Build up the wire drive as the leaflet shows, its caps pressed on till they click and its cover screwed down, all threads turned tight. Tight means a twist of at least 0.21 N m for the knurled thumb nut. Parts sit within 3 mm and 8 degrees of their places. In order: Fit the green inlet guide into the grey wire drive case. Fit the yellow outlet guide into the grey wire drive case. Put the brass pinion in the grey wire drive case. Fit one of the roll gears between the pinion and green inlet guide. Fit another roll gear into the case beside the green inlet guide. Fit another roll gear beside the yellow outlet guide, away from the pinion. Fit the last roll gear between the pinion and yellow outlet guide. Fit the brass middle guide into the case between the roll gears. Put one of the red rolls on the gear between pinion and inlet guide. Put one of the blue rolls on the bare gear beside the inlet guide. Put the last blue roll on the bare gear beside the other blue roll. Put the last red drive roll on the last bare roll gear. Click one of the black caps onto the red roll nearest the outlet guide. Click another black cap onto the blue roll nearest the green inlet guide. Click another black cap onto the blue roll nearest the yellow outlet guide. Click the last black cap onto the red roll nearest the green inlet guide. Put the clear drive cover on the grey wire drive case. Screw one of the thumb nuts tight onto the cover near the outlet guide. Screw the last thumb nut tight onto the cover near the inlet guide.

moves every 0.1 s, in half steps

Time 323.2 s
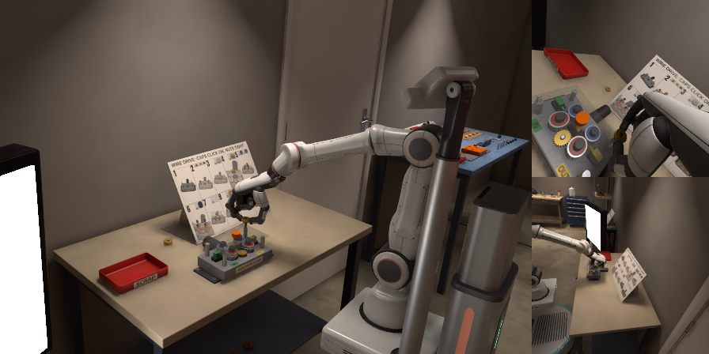C520 R495673612497600500408497539011t525544654i525588656m509564589r486561579l469560572e610579547

R503510501
R503514501
R502516499500502500500
R502510499500514500500
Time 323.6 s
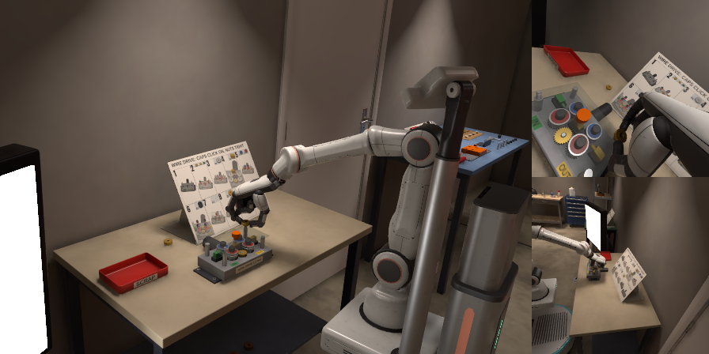C520 R495675612497600500408497539011t525544654i525588656m509564589r486561579l469560572e609579548

R503502498500528500500
R502502496500534500500
R501502497500536500500
R502502496502536499500
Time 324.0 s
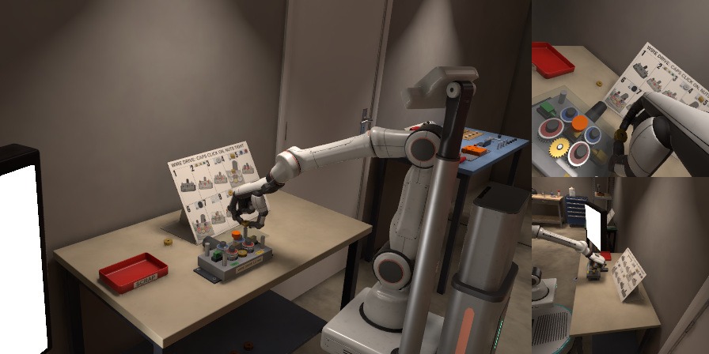C520 R495676612496600500420497560010t524544654i525588656m509564589r486561579l469560572e611579547

R502502496502536499500
R502502496502538499500
R501502497502540499500
R501502497502540499500
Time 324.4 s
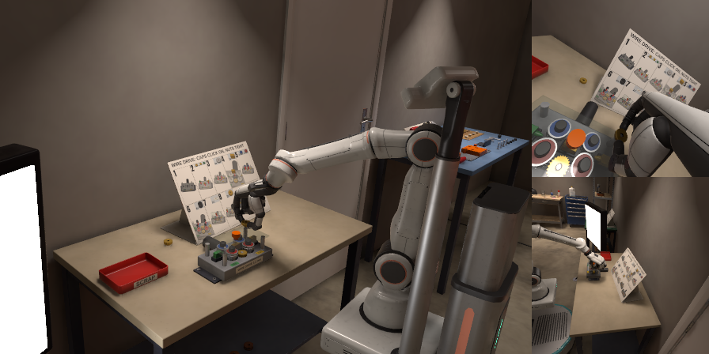C520 R495676612497600502440497580010t524545654i525588656m509564589r486561579l469560572e610579548

R501502497502538499500
R501502497501538497500
R501502497501538497500
R501502497501528497500
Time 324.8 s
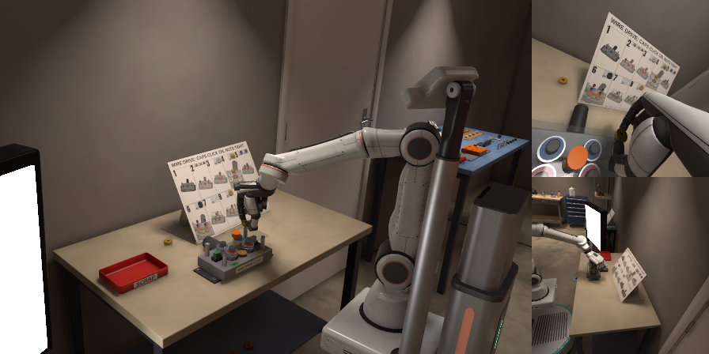C520 R495676612498600503465497594010t524545654i525588656m509564589r486561579l469560572e606579550

R501502497500514500500
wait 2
Rt502505499i501493498
Rt500501500i500498500
Rt500499500i500501500
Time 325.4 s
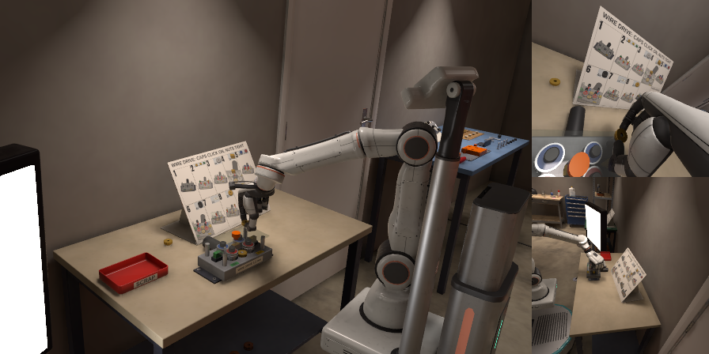C520 R495676612498600503471497596011t524544654i525589656m509564589r486561579l469560572e605579551

Rt500499500i500501500
Rt500498500i500502500
Rt500497500i500502500
Rt500496500i500503500
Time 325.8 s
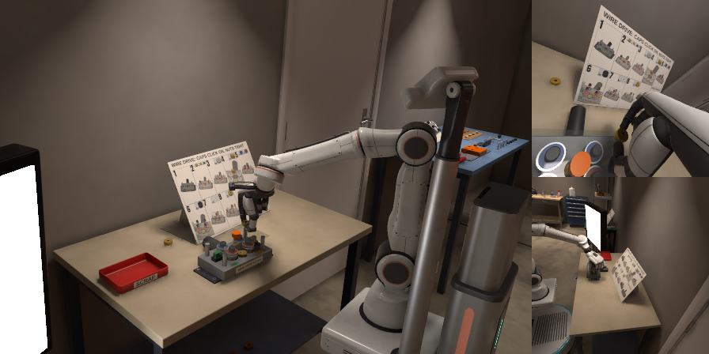C520 R495676612498600503471497596015t524542654i525592656m509564589r486561579l469560572e604579551

Ri500503499
Ri500501500m500499503r500499502l500499502
Rm500499508
R497498499i499500500m500497511r500497509l500498506
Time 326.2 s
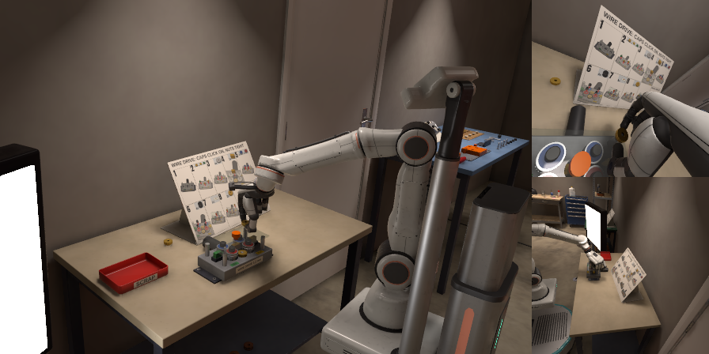C520 R495676612498600503471497596018t524539654i525594656m509563595r486560581l468559574e604579551

R485492495m500499510r500498506l501497508
R478488485i500501500m499500507l501498505
R482492464m499501505r500500503l501500502
R492498458l501500502
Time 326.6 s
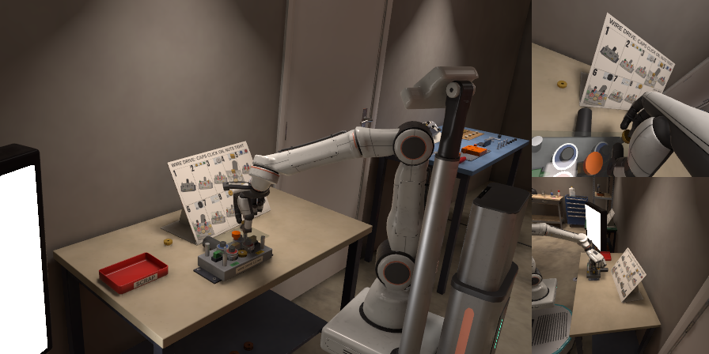C520 R491675607498600503471496596018t524539654i524595656m508562604r486558588l469557580e602579551

R503498482m500500502r500500503
R515500514499500498500r500500503l500500502
R524500530r500500503l500500502
R535500528r500500503
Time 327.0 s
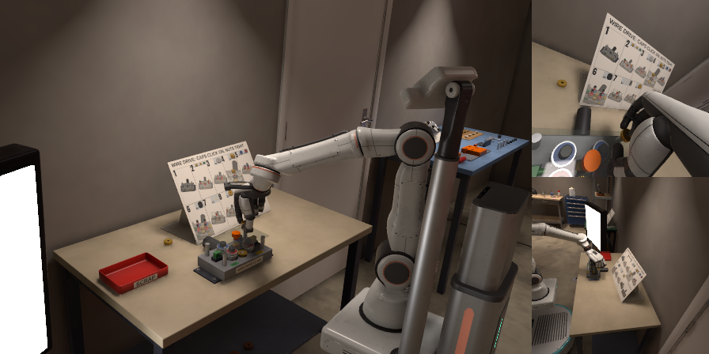C520 R494675609499600503470497595019t524539654i525597657m509562605r486558592l469556583e603579551

R546502515i499498500
R547500501l501499501
R541500488i499495499
R528500496i500495499
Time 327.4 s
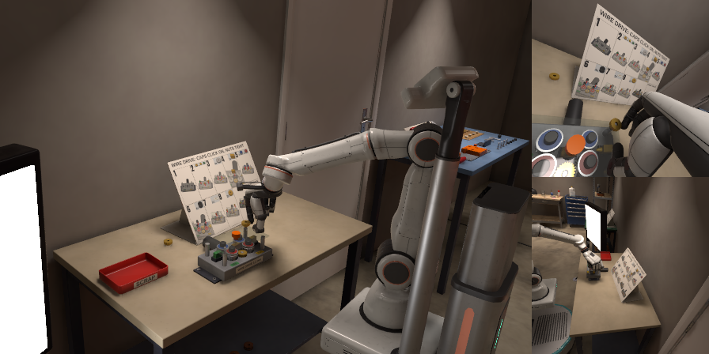C520 R502675609498600503471497596018t524539654i524595657m509562605r486558594l470555584e611579549

R498498545i500496499
R478498582i500499500
R476498551i500501500
R481498499
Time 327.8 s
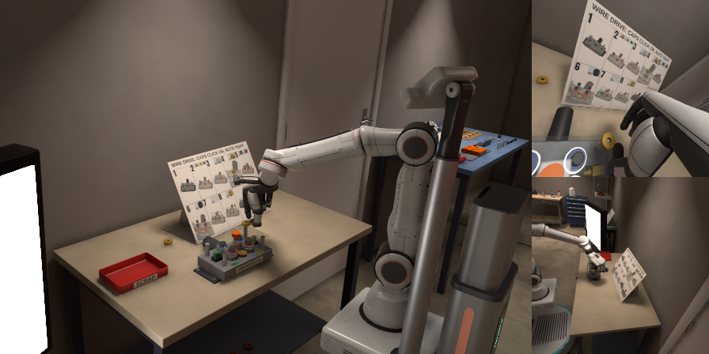C520 R499675619499600502471498596017t523539654i524594657m509562605r486558594l470555584e605579551

R479498473t501499501
R470498471
R461498485t505501501
R457500502
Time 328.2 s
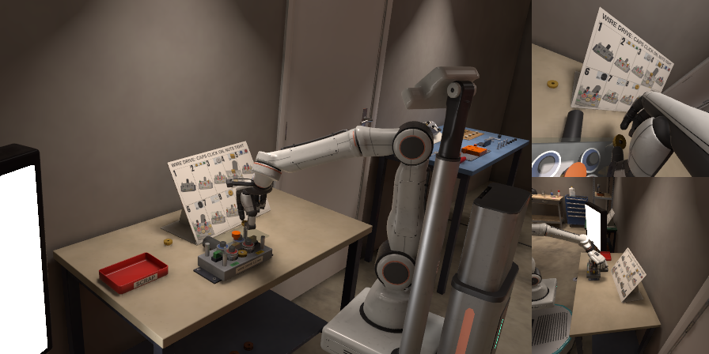C520 R493674615499600503471497596024t523533656i524595657m509562605r486558594l470555584e602579552

R461500513t505506499
R475500505t503508498
R503500457t501506498
R524500419t499502499
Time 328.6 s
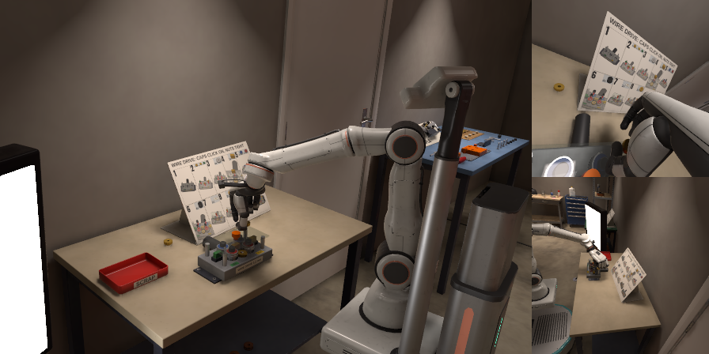C520 R489675610499600503471497596016t527541654i524595657m509562605r486558594l470555584e598579553

R528498449t498499500
R523500503
R523502528t498498500
R535500528
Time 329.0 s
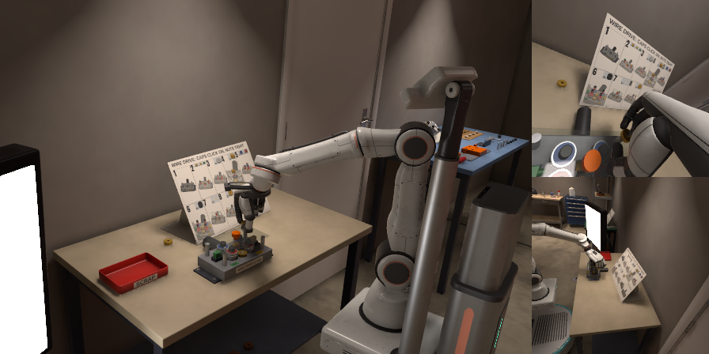C520 R494675609499600503470496595019t525539654i525597657m509562605r486558594l470555584e603579551

R546502515
R547500501
R542500489i500496498
R528500496i500495498
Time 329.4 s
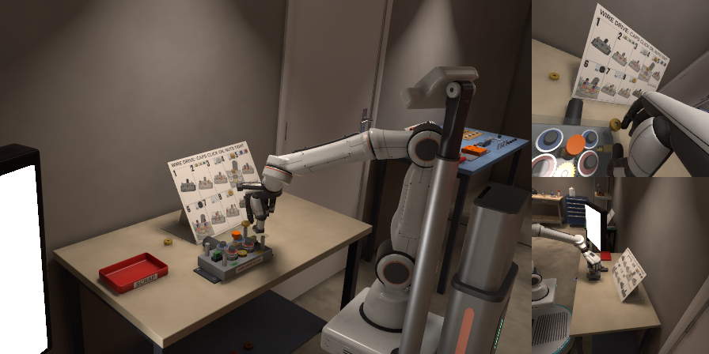C520 R502675609498600503471497596019t524538654i524595656m509562605r486558594l470555584e611579549

R500498544
R478498582i500499500
R476498554
R481498499
